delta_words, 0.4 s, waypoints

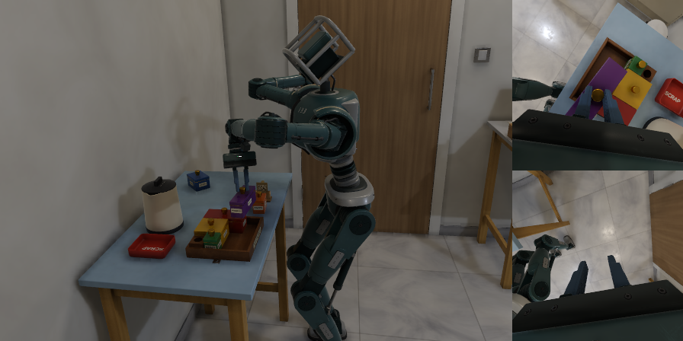R 243 555 2148, 0 100 0, 28 0 96, 37. L -82 567 1305, 5 91 -40, -99 -1 -14, 21. Base. Camera 745, -2 36 93, 100 6 0

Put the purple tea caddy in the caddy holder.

R right 0 L right 13 down 24 near 25 ccw 6 close 20 B500500500
